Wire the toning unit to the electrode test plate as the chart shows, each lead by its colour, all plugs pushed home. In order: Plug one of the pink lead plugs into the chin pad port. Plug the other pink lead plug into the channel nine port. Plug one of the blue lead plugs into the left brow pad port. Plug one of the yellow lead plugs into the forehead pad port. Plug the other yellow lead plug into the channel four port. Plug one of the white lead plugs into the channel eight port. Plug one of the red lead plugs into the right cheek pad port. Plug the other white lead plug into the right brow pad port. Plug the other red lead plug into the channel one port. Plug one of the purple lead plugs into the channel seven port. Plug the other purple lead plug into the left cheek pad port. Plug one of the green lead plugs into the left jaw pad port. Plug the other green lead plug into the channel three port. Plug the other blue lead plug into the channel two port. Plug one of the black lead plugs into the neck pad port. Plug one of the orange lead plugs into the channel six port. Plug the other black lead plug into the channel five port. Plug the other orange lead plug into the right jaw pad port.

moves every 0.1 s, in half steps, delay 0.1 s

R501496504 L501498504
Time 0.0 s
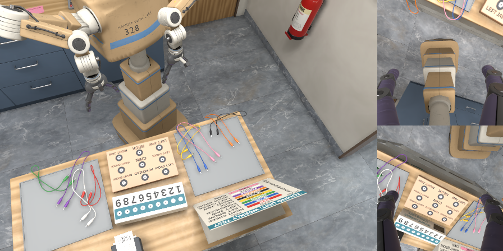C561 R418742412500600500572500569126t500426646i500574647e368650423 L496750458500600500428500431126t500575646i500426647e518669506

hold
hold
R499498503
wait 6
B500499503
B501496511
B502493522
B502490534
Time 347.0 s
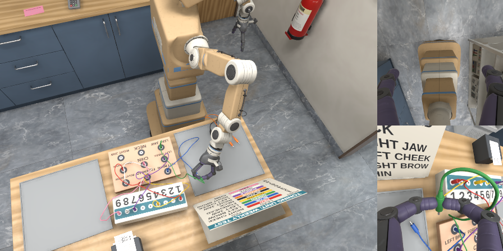C561 R522788336467573440412454491005t500489629i500510630e555689410 L585781547500600500526500403126t500575646i500426647e553699590

R399502433442498472500
R392504448442498467500
R390506459445500465500
R397518469448500463500
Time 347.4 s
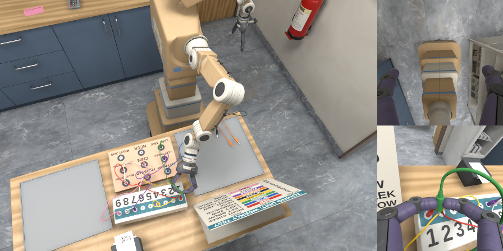C561 R501788321480548414404473507005t500489629i500510630e546703397 L584781547500600500526500403126t500575646i500426647e553699590

R412532477452500465500
R446546488466498475500
R482550498480498485500
R495530503489500491500
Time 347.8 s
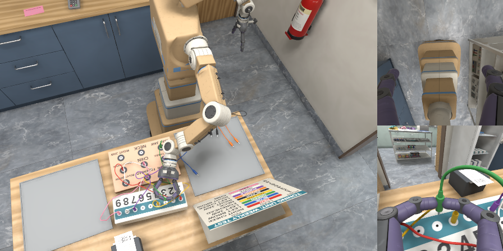C561 R486796316489525404401497511005t500489629i500510630e538732391 L584781546500600500526500404126t500575646i500426647e553700590

hold
Rt500512493i500481488
Rt500509495i500486492
Rt500506497i500490495
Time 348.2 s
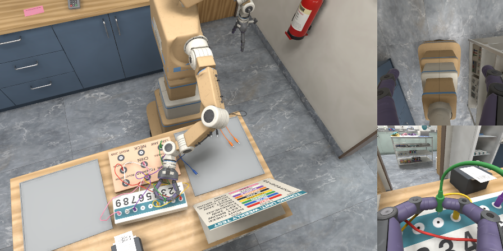C561 R486798316489522403401500511005t500489629i500510630e537740391 L585781547500600500526500404126t500575646i500426647e553699590

hold
R499498503
R502498503
hold
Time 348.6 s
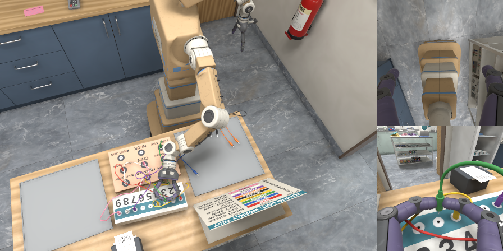C561 R486798316489522403401500511006t500488630i500510630e537740391 L584781547500600500526500403126t500575646i500426647e553699590

hold
hold
hold
hold
R497506502501500502500
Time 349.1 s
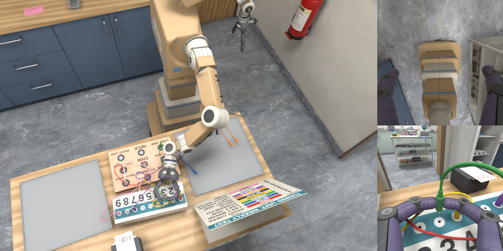C561 R486798316489522403401500511006t500488630i500510630e538739391 L584781547500600500526500403126t500575646i500426647e553699590

R497514502504500502500
R497516502504500502500
R497516502504500502500t500508495i500487492
R497514502t500510494i500485491
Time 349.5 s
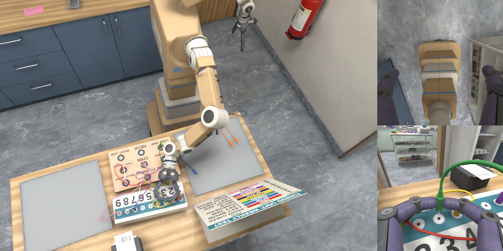C561 R486801316489524404401499511006t500488630i500510630e537741391 L584781547500600500526500403126t500575646i500426647e553699590

R498510501t500511493i500483489
R497508499t500513492i500481487
R497506499t500514491i500479486
R498506501i500478485
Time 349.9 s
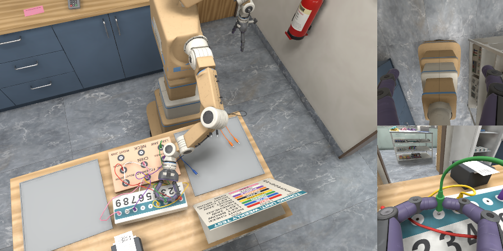C561 R486804316489525404401498511005t500488630i500510630e537743392 L584781547500600500526500403126t500575646i500426647e553700590

R498506504t500511493i500482489
Rt500509495i500486492
R497504502t500510494i500484490
Rt500512492i500482488
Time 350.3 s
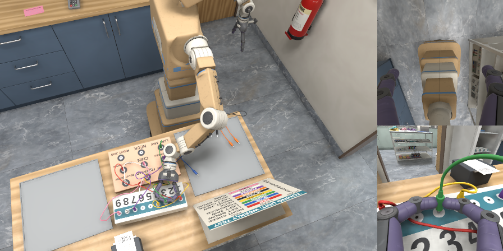C561 R486805316489525404401498511005t500489630i500510630e537744392 L584781547500600500526500404126t500575646i500426647e553699590

Rt500513491i500480486
Rt500514491i500478485
R499510503
R498518504
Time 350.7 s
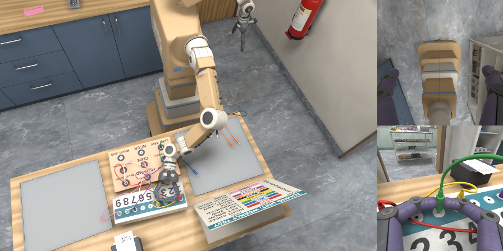C561 R486805316489525404401498511005t500489630i500510630e537745392 L584781547500600500526500404126t500575646i500426647e553699590

R498520504t500514490
R498522504
R498522504
R498512504
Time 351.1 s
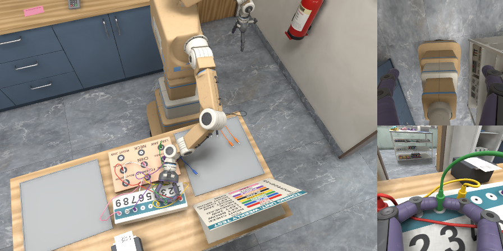C561 R486807316489524404401497510005t500489630i500510630e536748393 L584781547500600500526500403126t500575646i500426647e553700590

R498504504
R498496504
R498494504
hold
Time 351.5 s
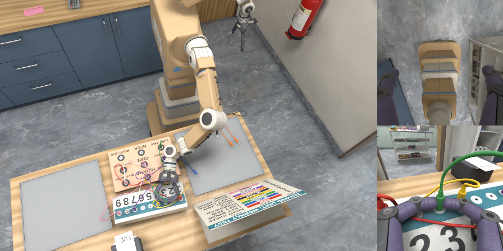C561 R486807316489525404401498511005t500489630i500510630e536747392 L584781546500600500526500403126t500575646i500426647e553700589

hold
Rt500511493i500482489
Rt500509494i500485491
Rt500506496i500490494
R498498501t500499499i500499498
Rt500494501i500506500
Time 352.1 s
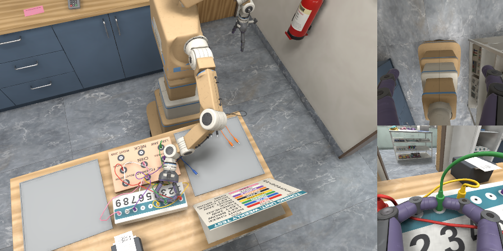C561 R486807316489525404401498511006t500488630i500511631e536746392 L584781547500600500526500404126t500575646i500426647e553699590

Rt500493501i500507500
Rt500494501i500507500
Rt500496500i500503500
hold
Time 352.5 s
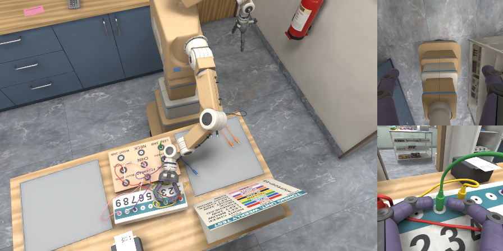C561 R486807316489525404401498511020t500482631i500518630e536746392 L584781547500600500526500404126t500575646i500426647e553699590

hold
R497496507
R499492513t500499500
R503488522
R505484533t500500499
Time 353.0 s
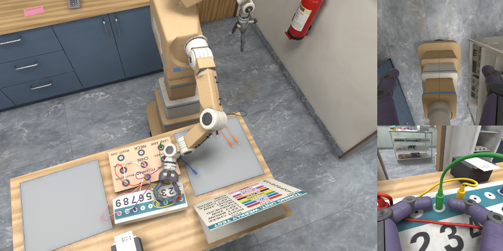C561 R486807317489525404401498511021t500480630i500518631e537746392 L584781547500600500526500403126t500575646i500426647e553699590

R508478540t500501500
R514476546
R527474544t500501500
R541474540t500501500
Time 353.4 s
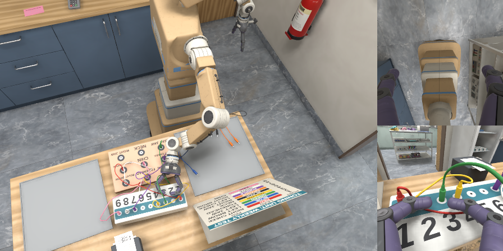C561 R489803326489525404401498511021t500481630i500518631e538740391 L584781547500600500526500404126t500575646i500426647e553699590

R555476531
R563476522
R569476516
R564478510
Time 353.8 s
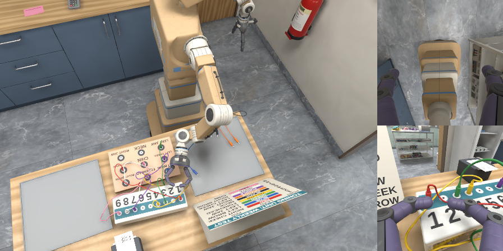C561 R501798333489526404401498511020t500482630i500518631e541733391 L585781547500600500526500404126t500575646i500426647e553699590

R544484504
R514492503
hold
hold
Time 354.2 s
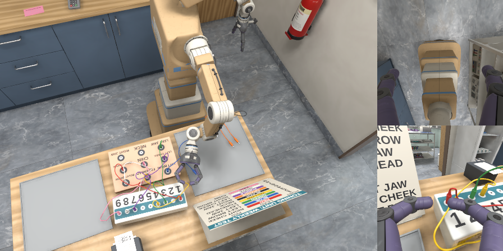C561 R510795334488525404401497511020t500482630i500518631e541728391 L585781547500600500526500403126t500575646i500426647e553699590

R497472502
R497444499501500497500
R497424492497506481500
R499420481493510461500
